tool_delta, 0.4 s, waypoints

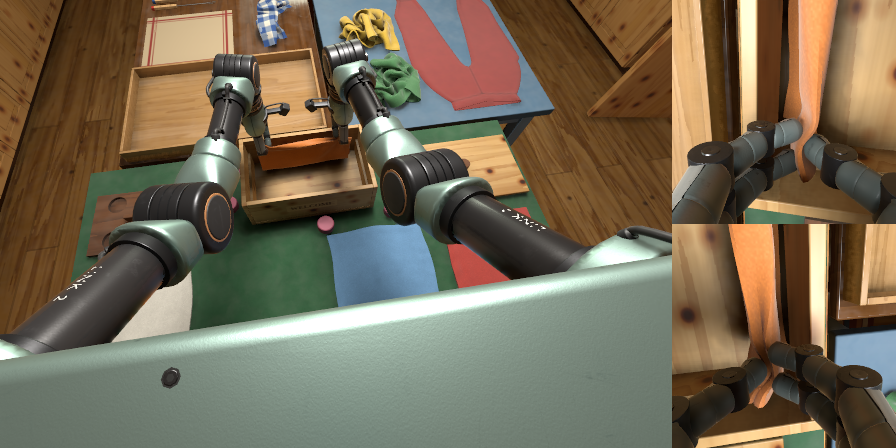R 11 648 558, -2 99 13, -15 -14 98, 1, tips 0 -20 144, 12 -2 146, -12 -1 145. L -187 649 525, -2 99 13, 16 13 -98, 0, tips 0 21 144, 12 4 145, -12 4 145. Base. Camera 769, 0 91 41, 100 0 0

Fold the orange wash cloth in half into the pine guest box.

R500475505507500500499t500520492i500485492m500486492 L499525506492500500499t500482493i500513492m500513493 B500500500
